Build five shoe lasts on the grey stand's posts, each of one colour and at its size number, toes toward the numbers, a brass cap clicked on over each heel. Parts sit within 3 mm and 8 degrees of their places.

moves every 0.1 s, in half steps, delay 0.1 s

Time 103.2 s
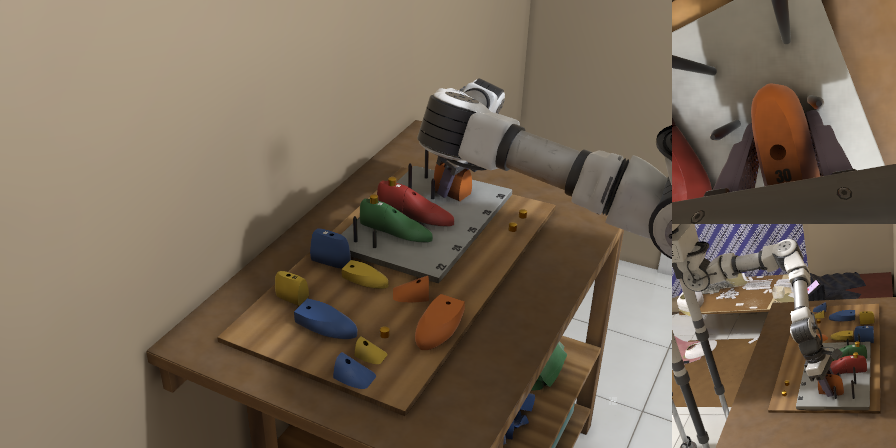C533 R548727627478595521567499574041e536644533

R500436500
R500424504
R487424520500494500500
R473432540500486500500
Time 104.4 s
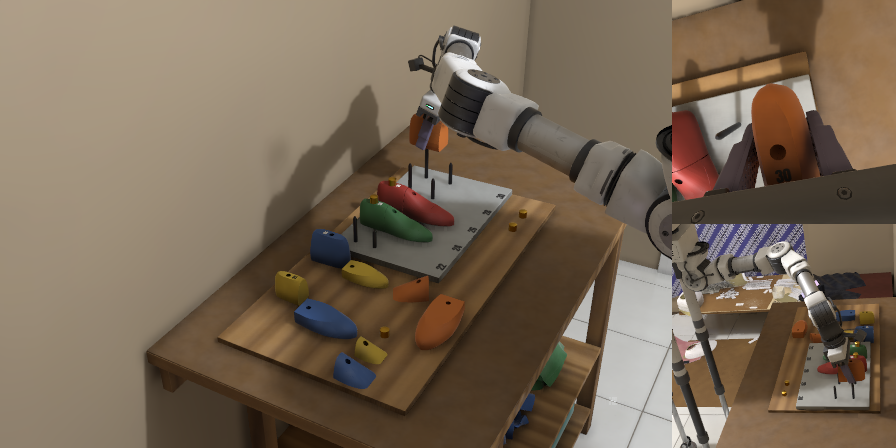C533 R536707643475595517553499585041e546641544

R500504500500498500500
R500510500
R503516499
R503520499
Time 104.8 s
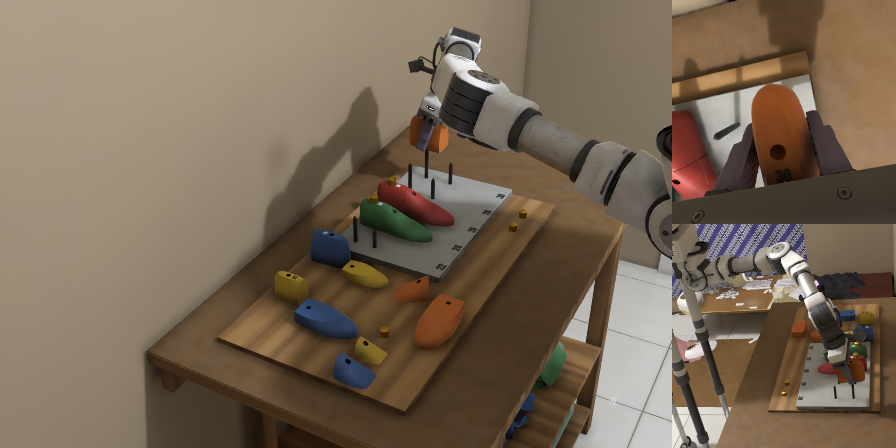C533 R536708643475595517552499585041e546641544

R500528500
R500540500
R500550500
R500554500
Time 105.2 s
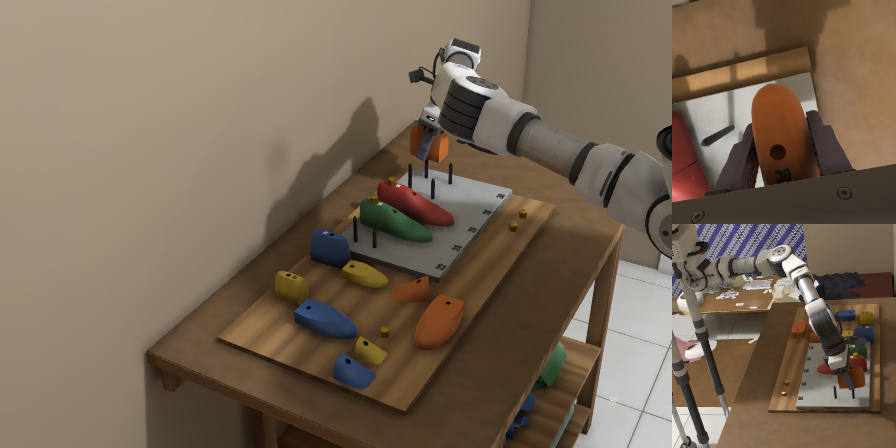C533 R537715643475595517552499585041e545644545

R500550500
R500542500
R498526499
R498512499
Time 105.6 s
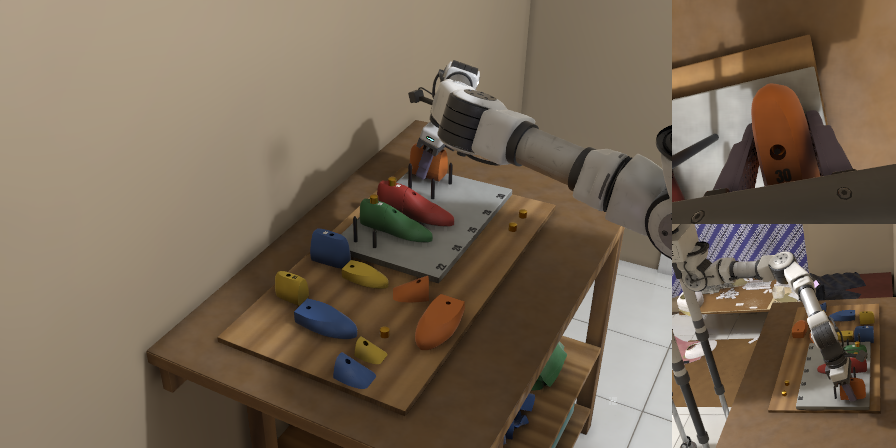C533 R537726643475595517552499585041e545650546

R500502500
hold
hold
R500502500500500500514
R500502500500500500509
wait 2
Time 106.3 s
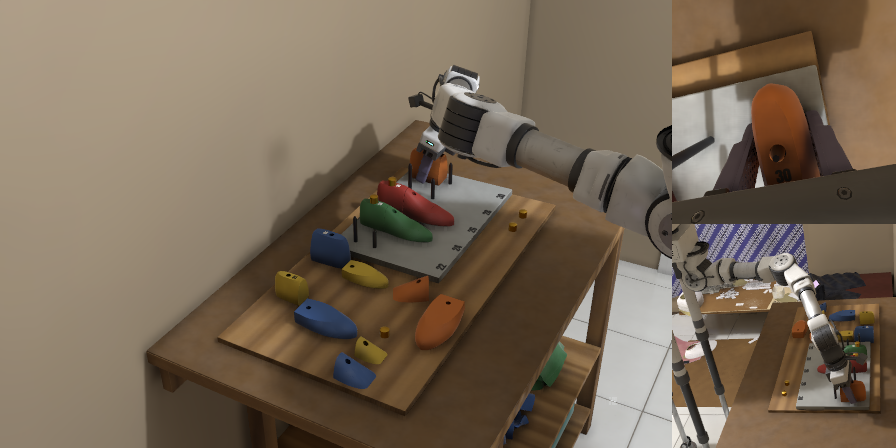C533 R537727643474595516552499585041e546651546

hold
hold
hold
hold
R500476500
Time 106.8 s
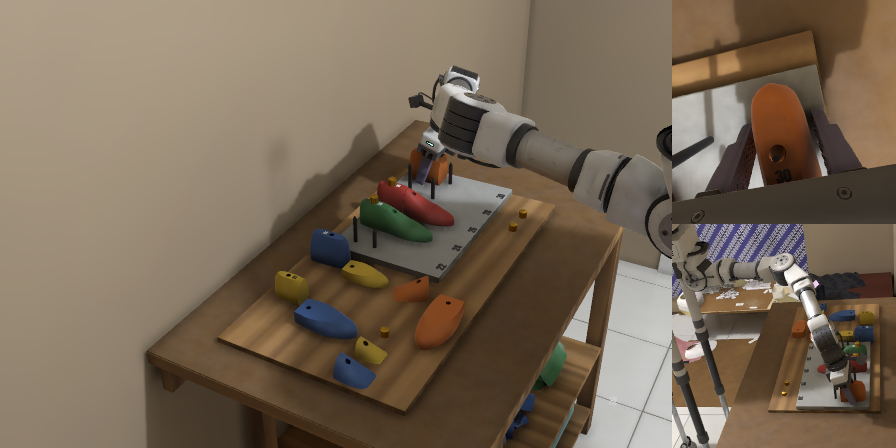C533 R537728643474595516552499585050e546651546

R500450500
R500428500
R499422497500500500492
R490432485
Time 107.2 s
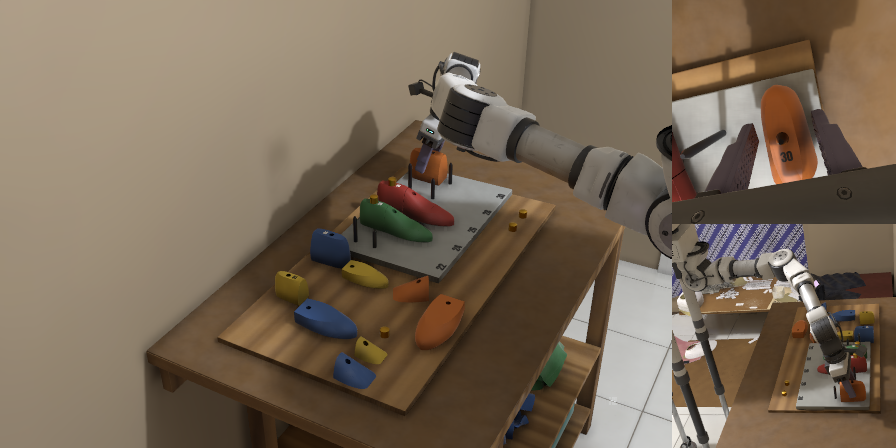C533 R537718643474595517552499585050e545646545

R476452466
R456472439
R442484419
R433492410
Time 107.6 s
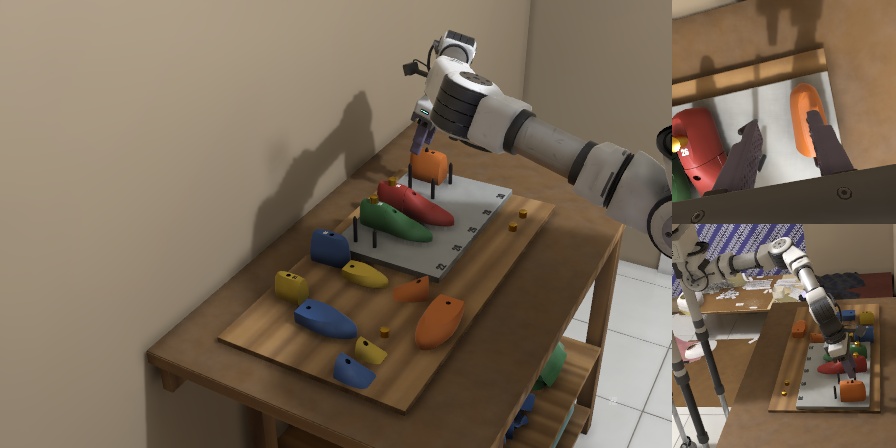C533 R532707636474595517552499585042e540639537

R433498410
R433502410
R434502408
R434504408
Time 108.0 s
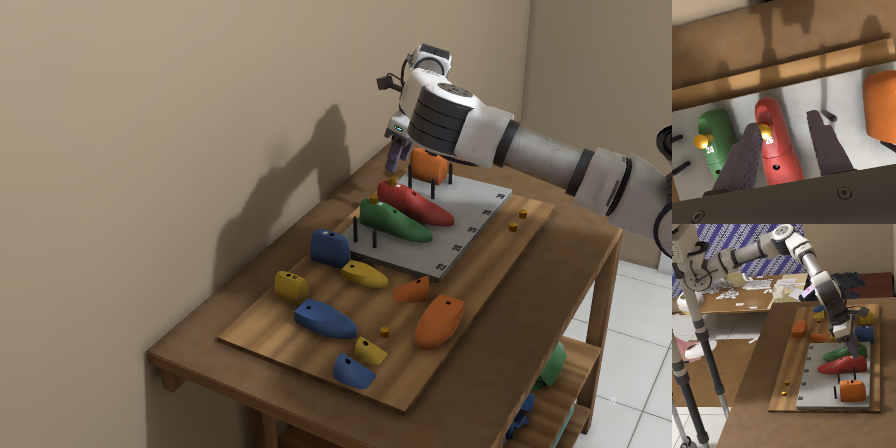C533 R517706616474595517552499585042e531635517

R434506408
R433508410
R433508410
R434508408
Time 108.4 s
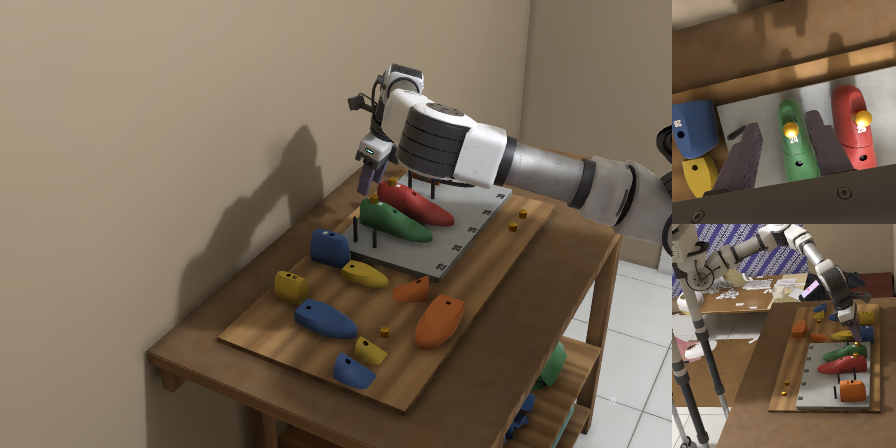C533 R503707596474595517552499585042e526634498

R434508408
R433512410499498502500
R433514410
R435514411
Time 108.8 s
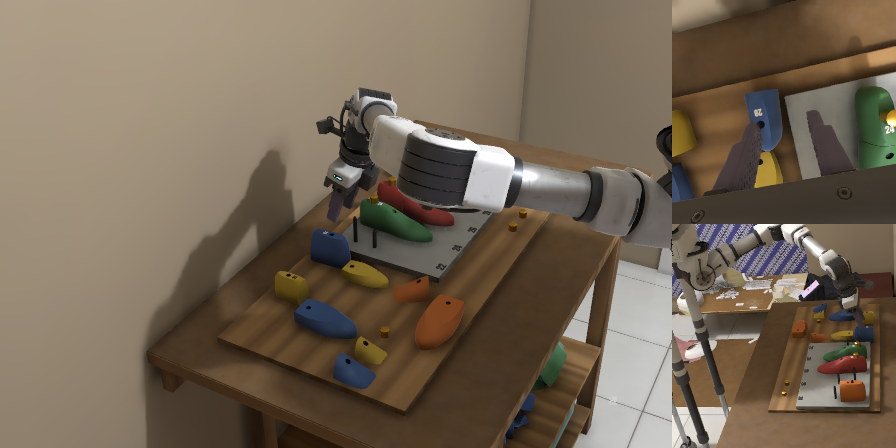C533 R489709576473595517552499586042e525634481

R436516409
R435518411
R438522415
R454524435
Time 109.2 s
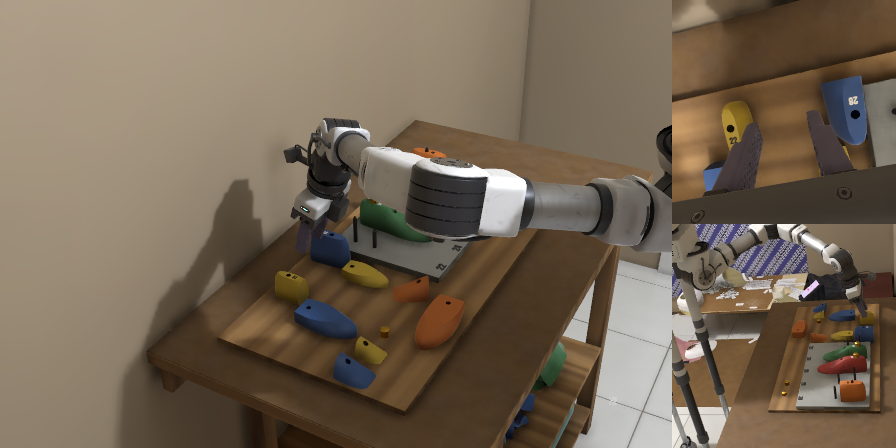C533 R475713556473595516552500586042e526637466

R469522457
R484512480
hold
R500500500
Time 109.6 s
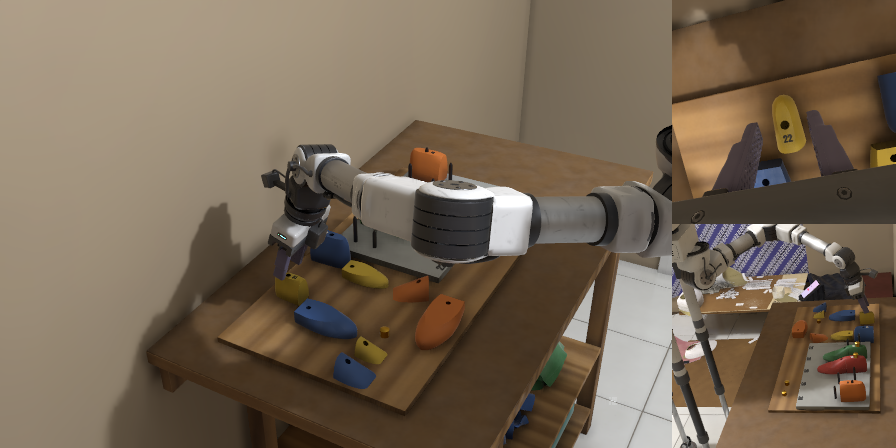C533 R468717545473595516552500586042e527640460

hold
R500504500
R500516500
R499530502
R499544502
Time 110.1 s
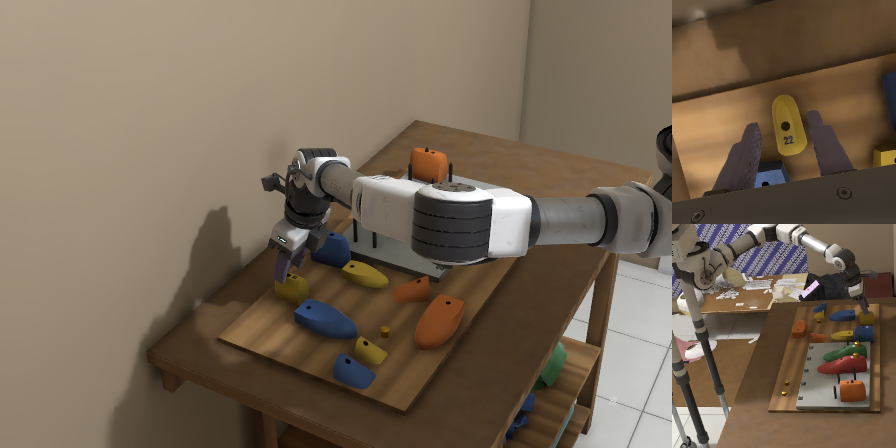C533 R468719545473595516551500586042e527641460

R501552503
R502548501
R500534500
R500516500501500498500
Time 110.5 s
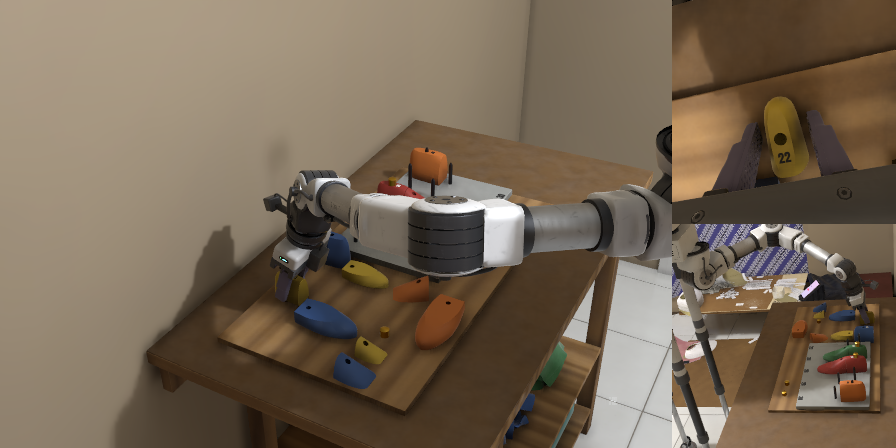C533 R468729546473595516551500586042e526646462

hold
hold
R499500497499500502477
hold
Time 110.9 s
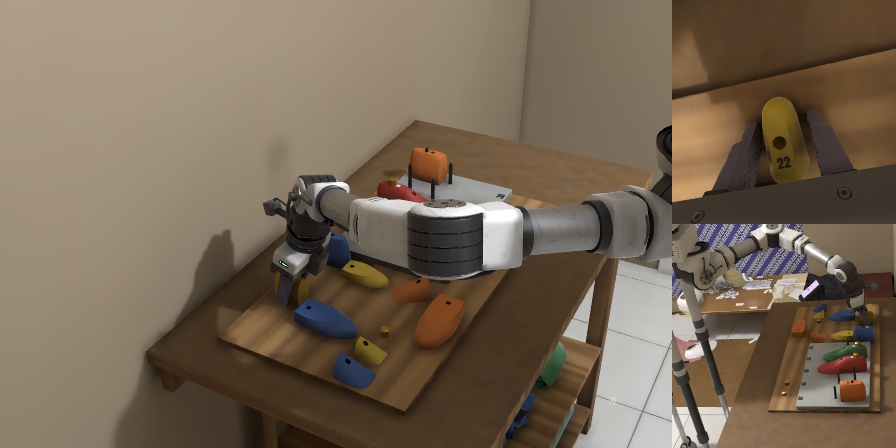C533 R468730546474595517551499586042e525648462

R500500500
hold
hold
hold
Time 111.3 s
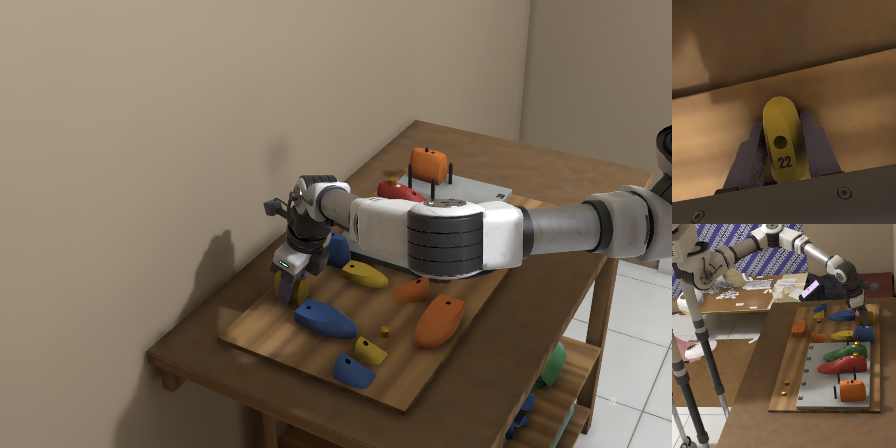C533 R468731546473595516551500586030e526647462

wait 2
R503478504
R510456510
R526438531
R543434554
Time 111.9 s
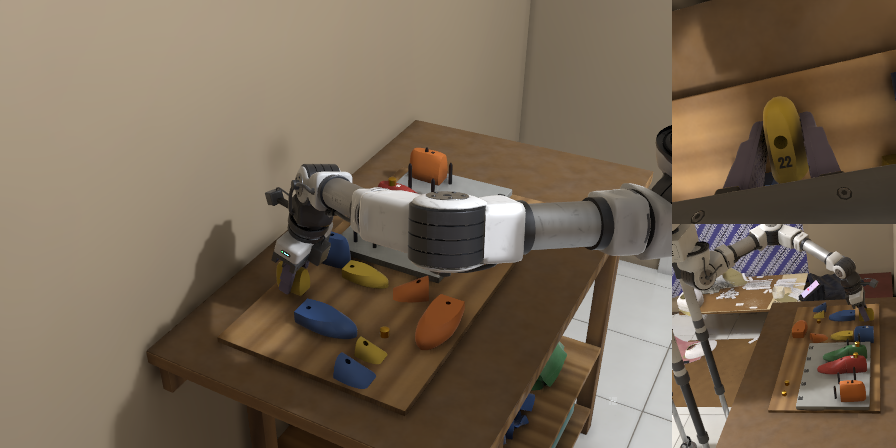C533 R469724547473595516551500586030e526645462

R556442568e500454541
R561452575
R565464580
R566472583
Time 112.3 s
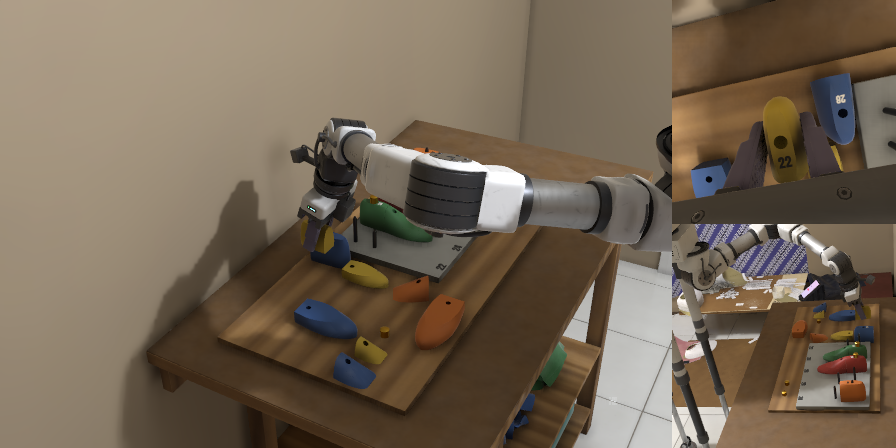C533 R481712563473595516551500586030e526636469

R566482583
R564490579
R549504560
R531514538
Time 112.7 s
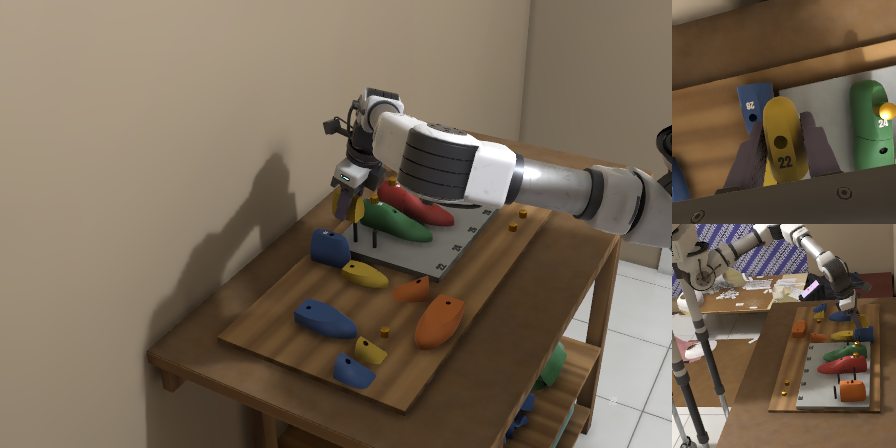C533 R495709580473595516551500586030e525633483

R514512517
hold
hold
R500504500
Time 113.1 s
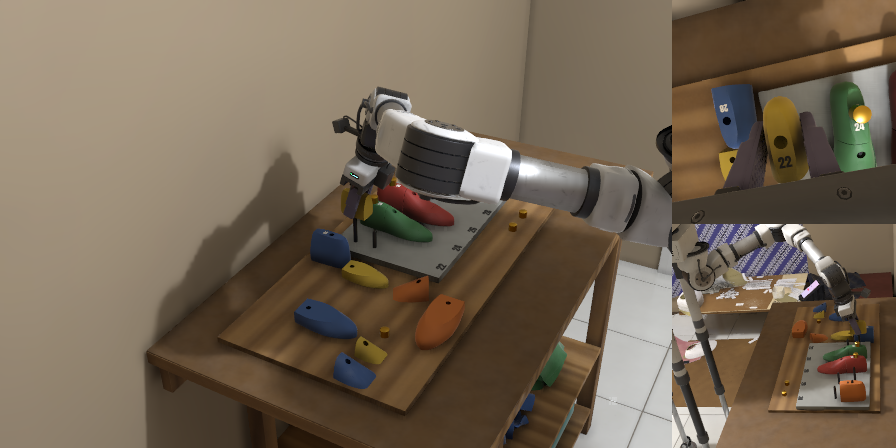C533 R498711583473595516551500586030e525634488

R499512502
R499516502
R500518500
R501524498
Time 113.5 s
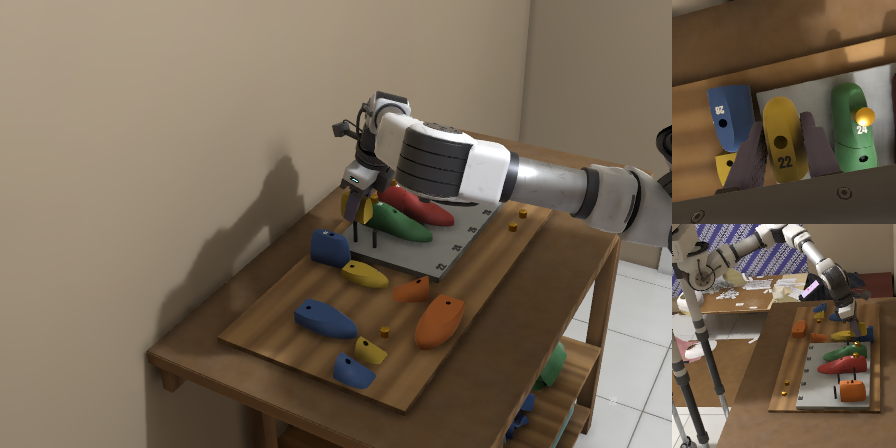C533 R498714584473595516551500586030e525635488

R500532500
R500538500
R500540500
R500538500
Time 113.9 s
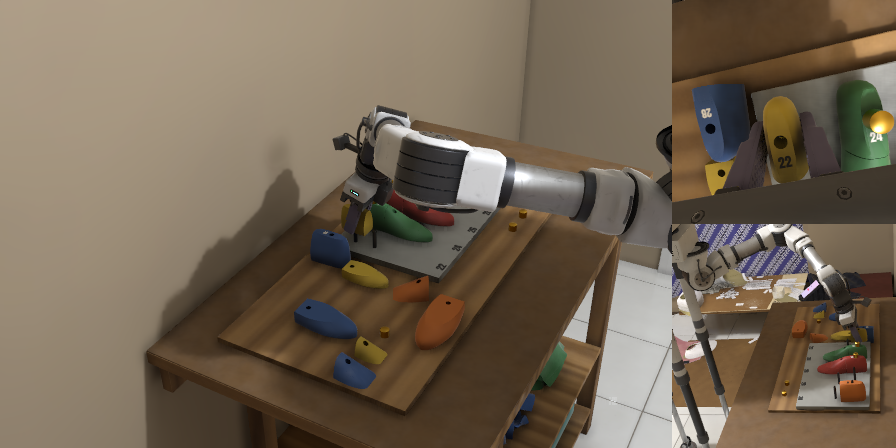C533 R498721583473595516552500586030e524638489

R500532500
R500522500
R500510500
hold
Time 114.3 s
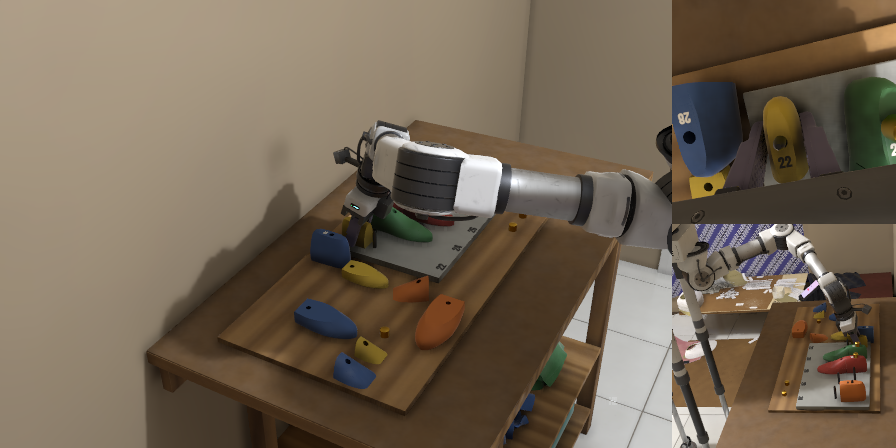C533 R498727583473595516551500586030e523642490

R500502500
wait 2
R500502500500498500515
R500502500500498500510
R500502500500500500500
hold
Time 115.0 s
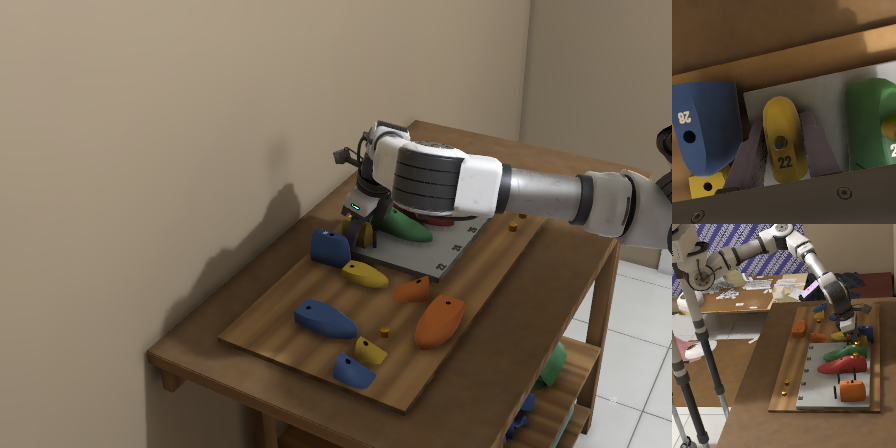C533 R498727583473595516551500586030e523642490

hold
hold
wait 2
R500476500
R500450500
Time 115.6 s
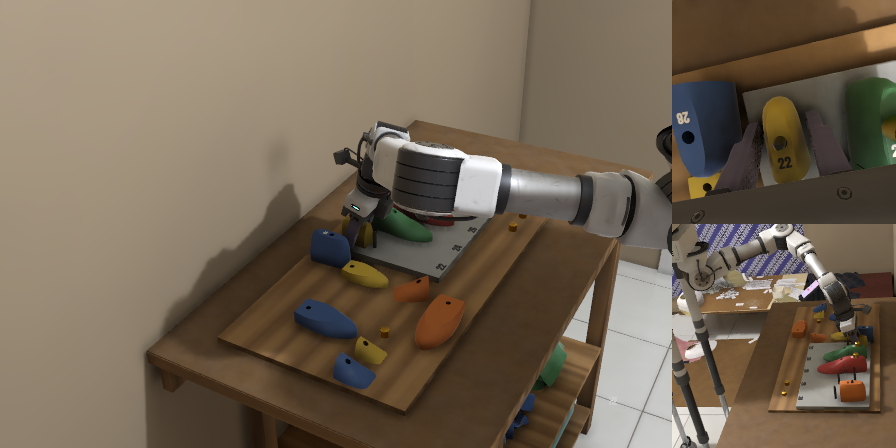C533 R498727583473595516551500586040e523642490

R502432497
R502428488497500496515
R501450457490500485500
R502482423484500475500
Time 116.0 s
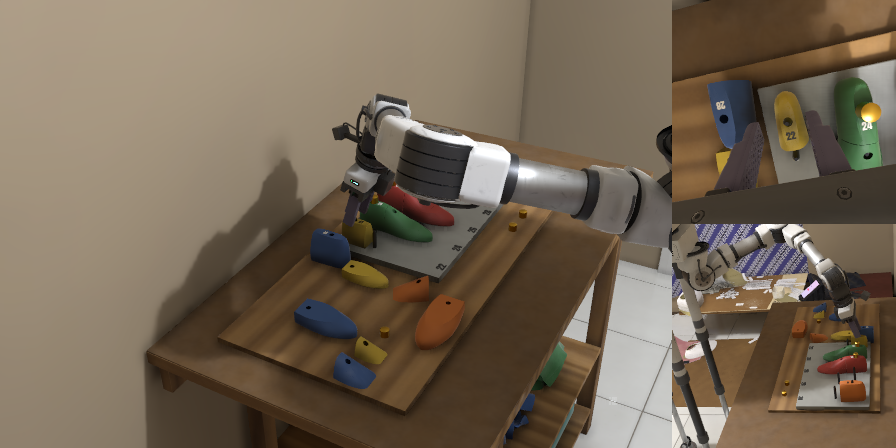C533 R498713581475596515551500586040e525635487

R504516403483500470500
R505538402483502470500
R503546429486502476500
R502542460492500486500
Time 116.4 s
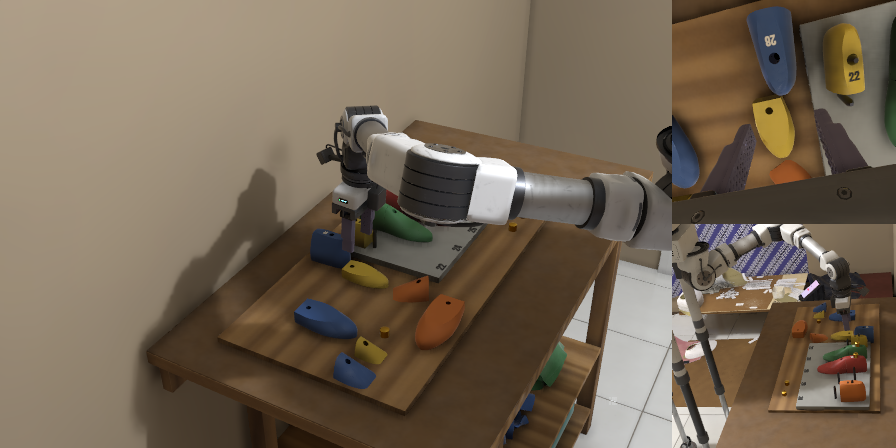C533 R499717562496600503552499586055e525636477

R503526483
R501508494498500499500
R501500498498500499500
hold
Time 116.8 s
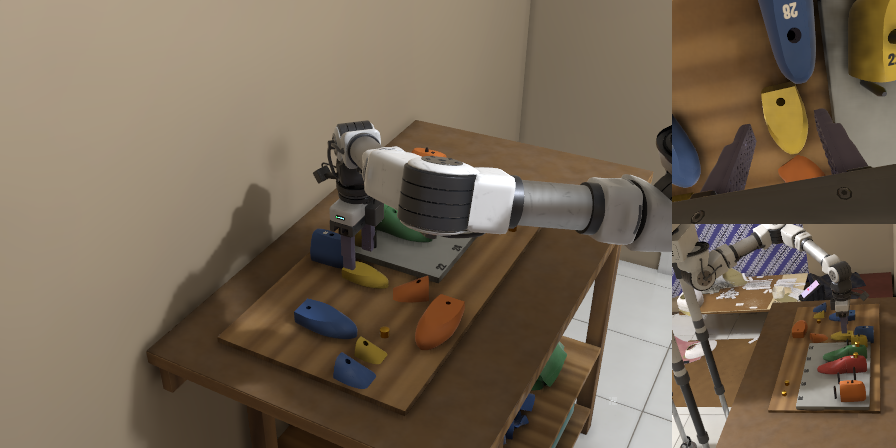C533 R499721558500600501552499586055e524640475

R499502502
R500512500
R501524498
R500536500
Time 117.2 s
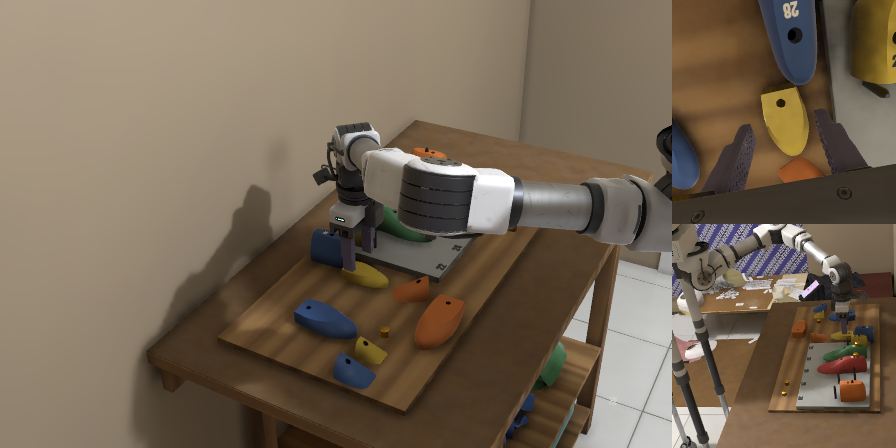C533 R499723558500600500552500586055e524640475

R500542500
R498536499
R500524500
R500512500
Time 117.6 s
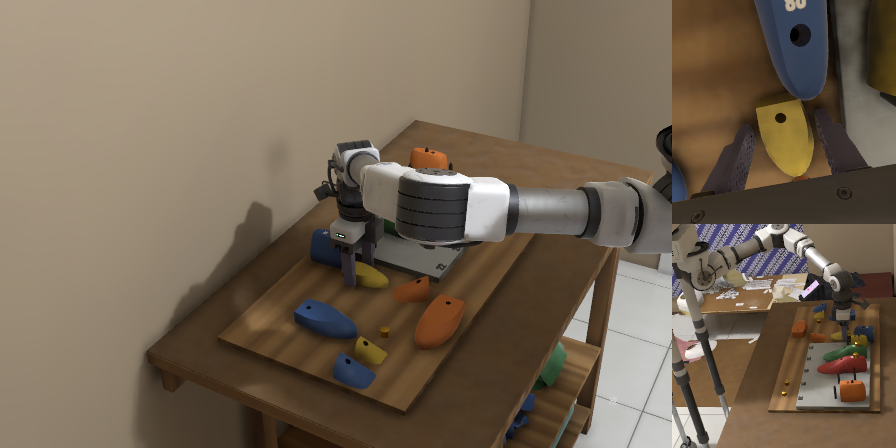C533 R499731558501600500552500586055e523644476

hold
hold
R500500500500500500477
hold
hold
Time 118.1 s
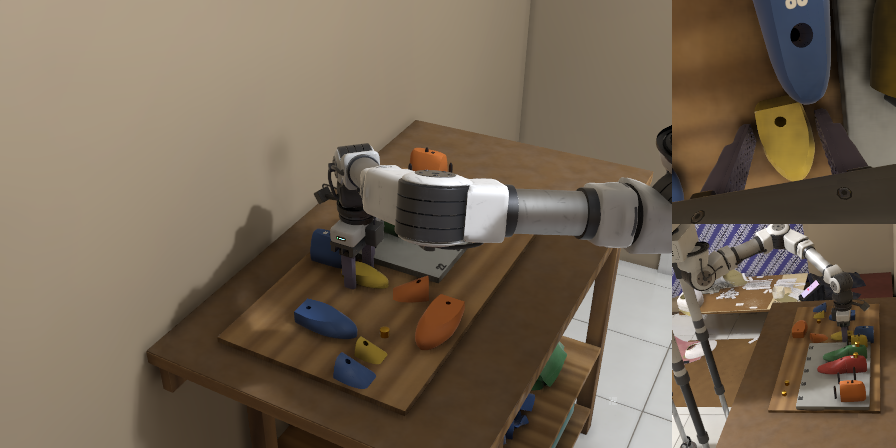C533 R499732558500600500552500586055e523645476

hold
hold
hold
R500478500500500500490
R500454500
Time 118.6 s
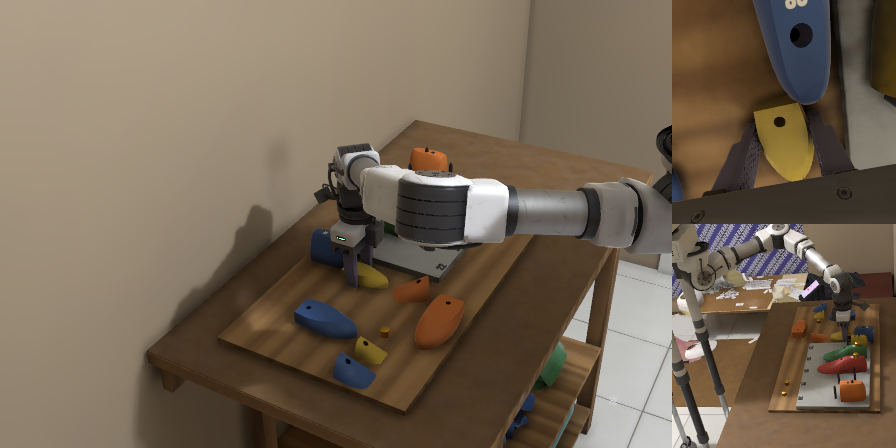C533 R499732558500600500552500586043e523645476

R500432500
R503422504
R511432518
R523452536
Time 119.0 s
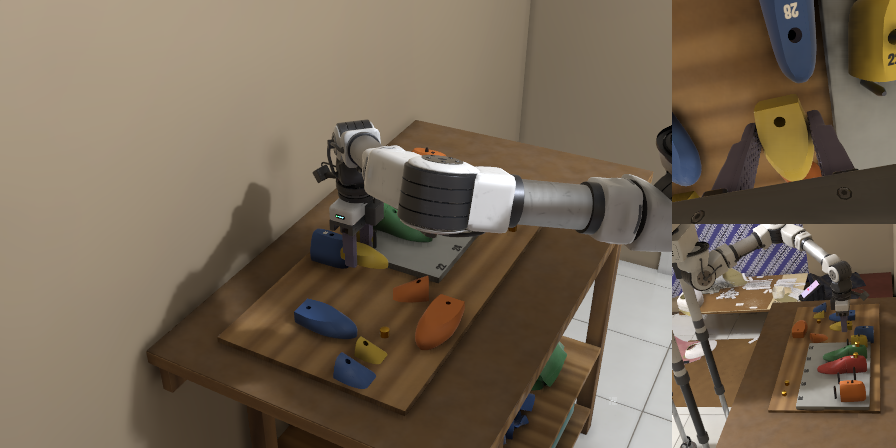C533 R499718558500600500551500586043e525638475

R539478561
R548496575
R542510565
R527516542
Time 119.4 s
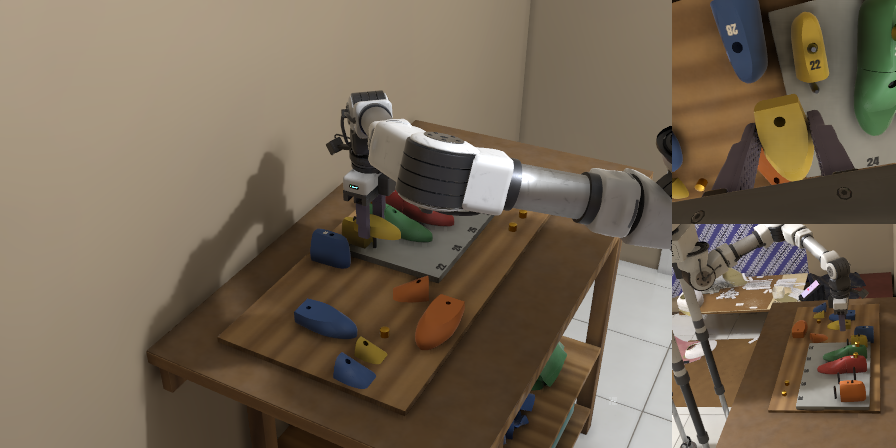C533 R507712570501600500552500586043e525635484

R512510520
R503504506
hold
hold
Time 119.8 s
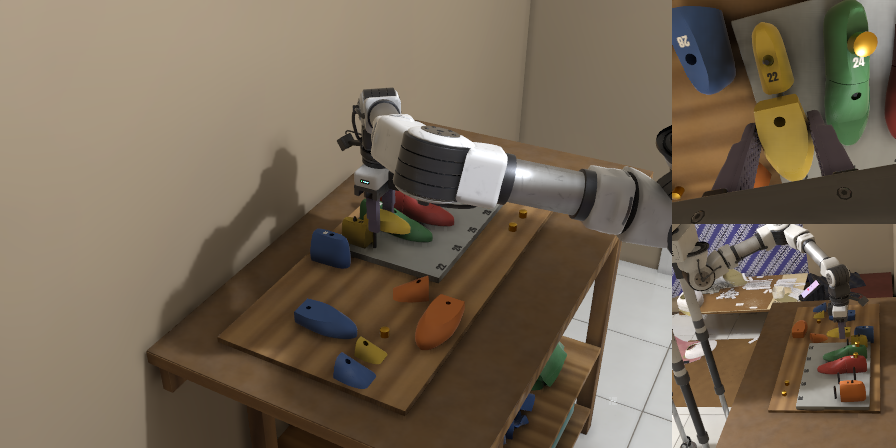C533 R510715576501600500552500586043e524637489

R501508498
R501514498
R500518500502500501500
R499518502
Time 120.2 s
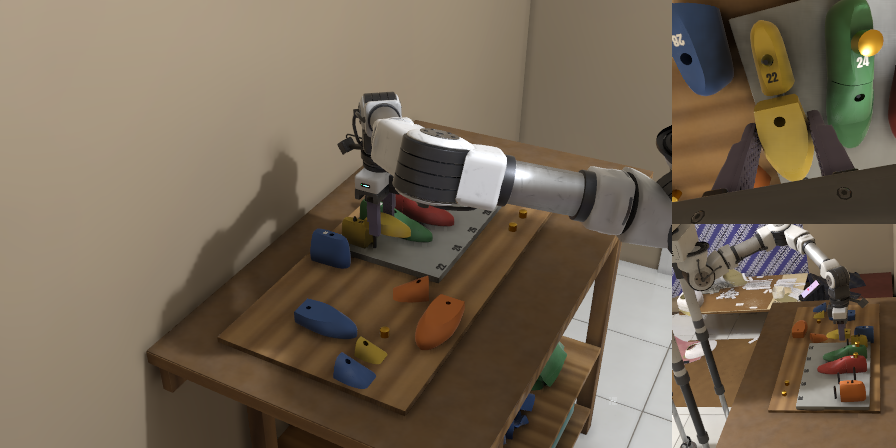C533 R510717576500600500552499586043e524637489

R500520500
R500520500
R500524500
R500530500
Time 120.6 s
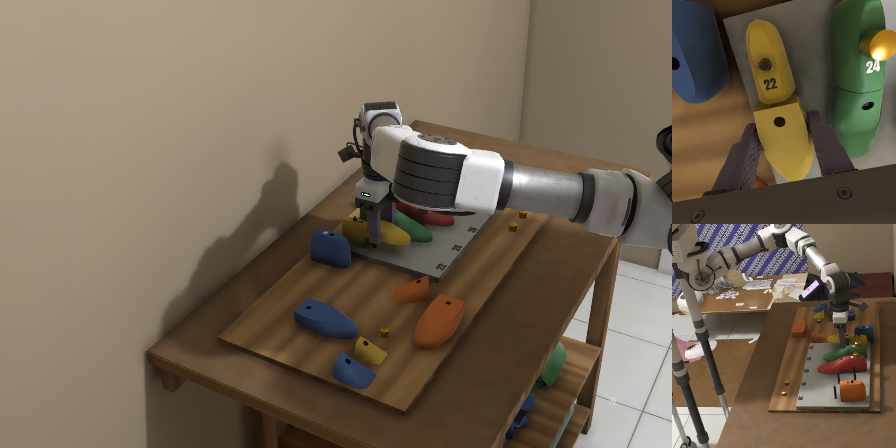C533 R510721576500600501552499586043e524640489

R500532500
R500528500
R500520500
R500510500
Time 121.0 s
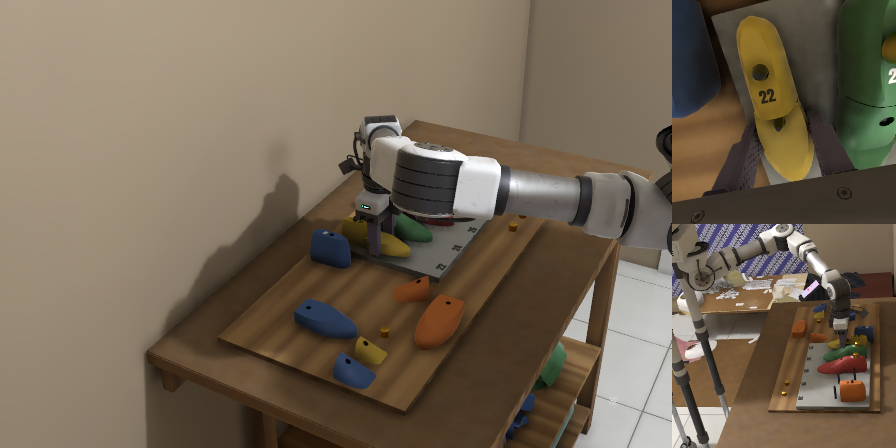C533 R510728576500600501552499586043e523643490

hold
R500502500
hold
hold
R500502500500500500515
R500502500500500500510
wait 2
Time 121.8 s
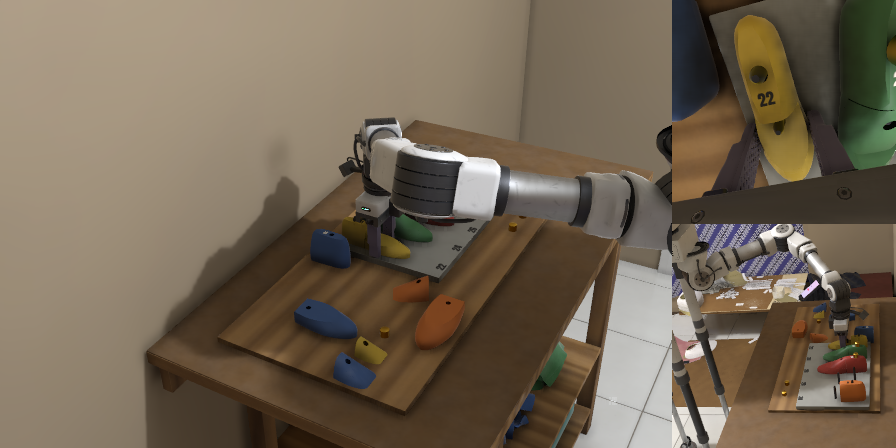C533 R510728576500600501552499586047e523643491

hold
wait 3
R500478500
R499454497500500500491
R496442482
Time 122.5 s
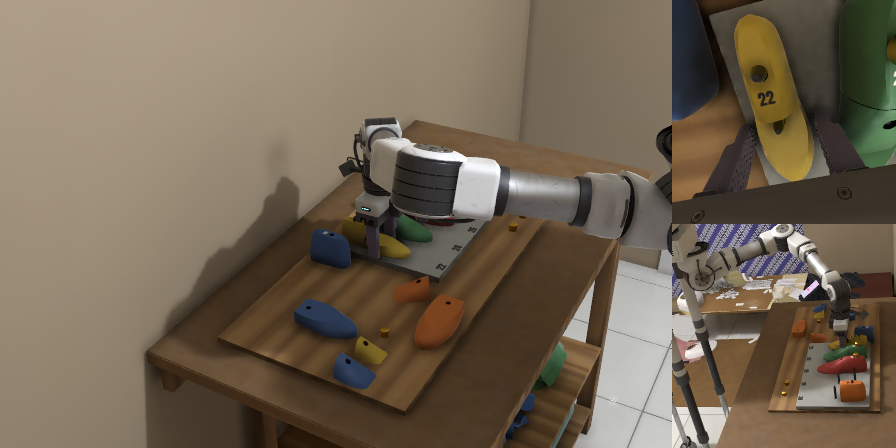C533 R510727576500600501552499586053e523643490

R492444461
R486458430
R481474407
R479488394
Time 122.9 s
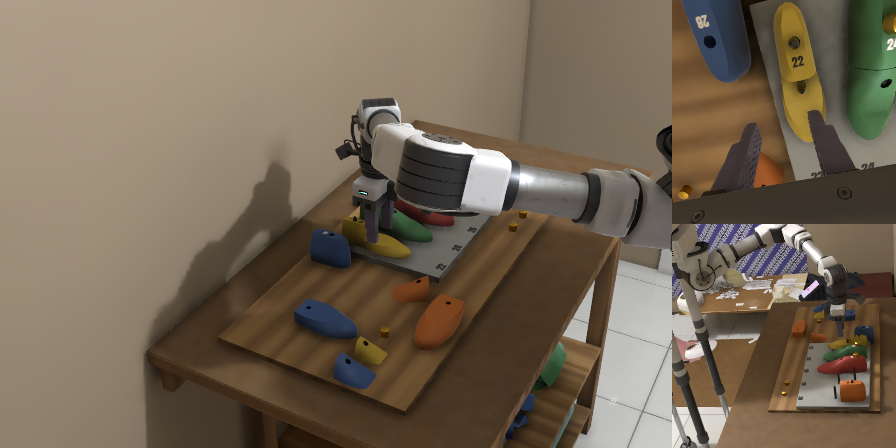C533 R509715567500600501552499586044e525636481

R480498393
R479506394498502499500
R477508393
R477512393
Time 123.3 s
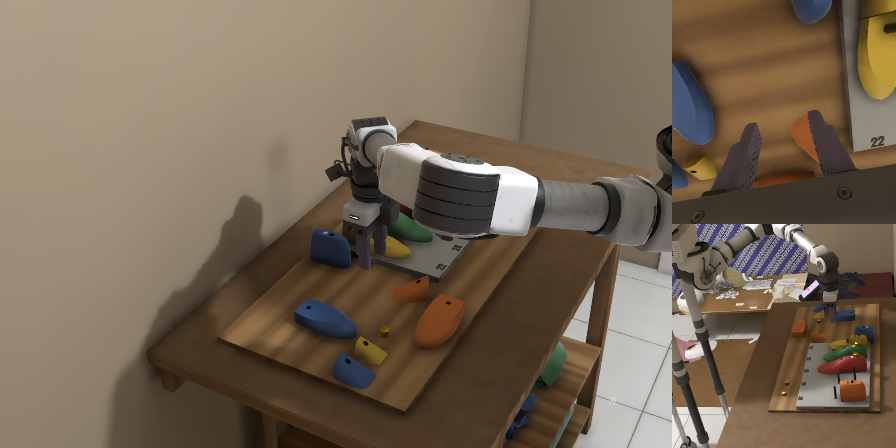C533 R504714544500600501552499585044e529633460

R479516394
R479520394
R479520401
R486520423
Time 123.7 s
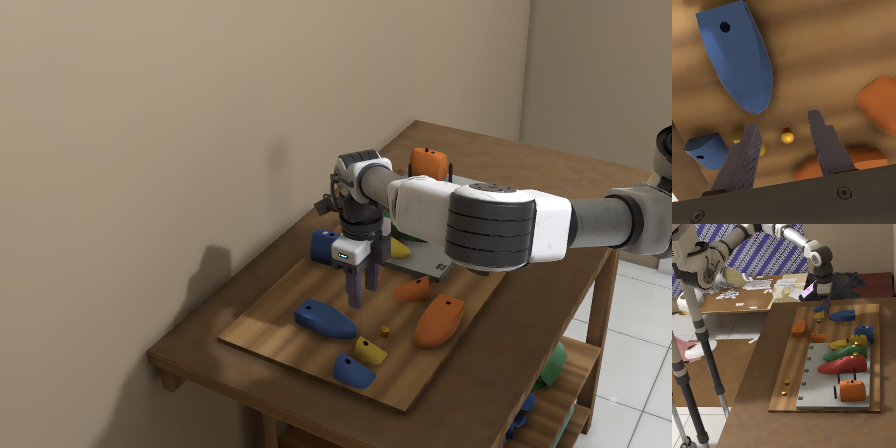C533 R500718521500600501552500585044e536633443

R490520448
R493512476
R498504492
hold
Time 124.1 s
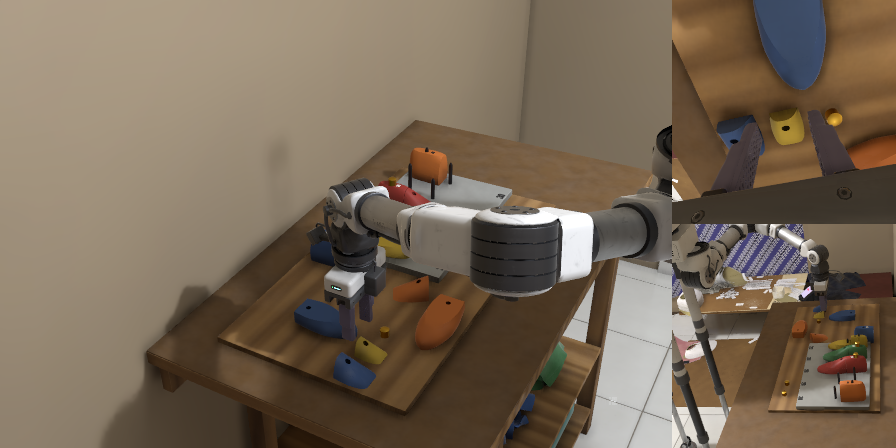C533 R498721509500600500552500585044e541635435

hold
R499512502
R499524502500498500500
R500536500
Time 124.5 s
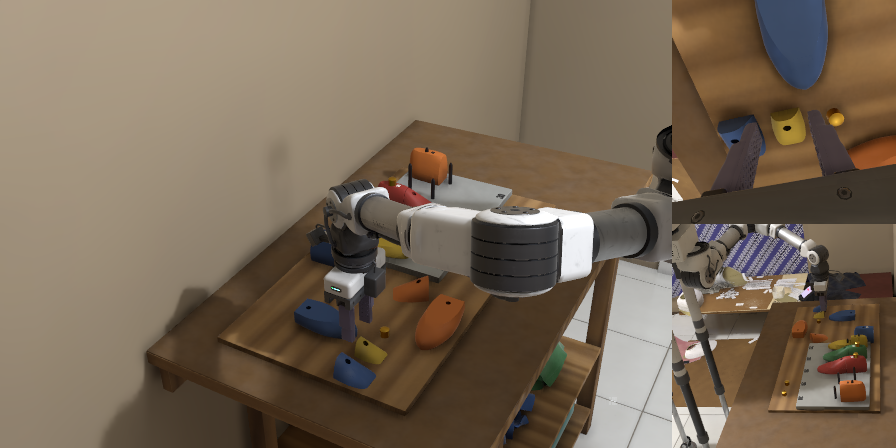C533 R498722509500600500552500585044e541635435

R500542500
R500536500
R502524501
R500512500
